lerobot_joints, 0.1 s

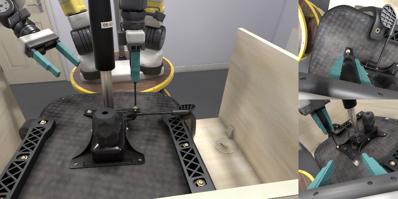R joints -15 -11 -45 137 51 55 -121, 434 -173 369, 47 68 -57, 82 -57 0, 74. L joints -26 9 -7 110 -8 60 115, 496 45 350, 6 -4 -100, 100 4 6, 27. Camera 1071 21 645, -82 10 -56, 13 99 -2
{"right_j1.pos": -14.5, "right_j2.pos": -10.6, "right_j3.pos": -45.2, "right_j4.pos": 136.8, "right_j5.pos": 51.3, "right_j6.pos": 55.2, "right_j7.pos": -120.9, "right_grip.pos": 67, "left_j1.pos": -25.7, "left_j2.pos": 8.9, "left_j3.pos": -7.0, "left_j4.pos": 110.0, "left_j5.pos": -7.6, "left_j6.pos": 60.2, "left_j7.pos": 114.7, "left_grip.pos": 25}

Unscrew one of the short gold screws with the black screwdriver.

{"right_j1.pos": -14.5, "right_j2.pos": -10.6, "right_j3.pos": -45.2, "right_j4.pos": 136.8, "right_j5.pos": 51.3, "right_j6.pos": 55.2, "right_j7.pos": -120.9, "right_grip.pos": 67, "left_j1.pos": -30.0, "left_j2.pos": 9.1, "left_j3.pos": -12.0, "left_j4.pos": 110.1, "left_j5.pos": -6.3, "left_j6.pos": 59.9, "left_j7.pos": 125.4, "left_grip.pos": 0}
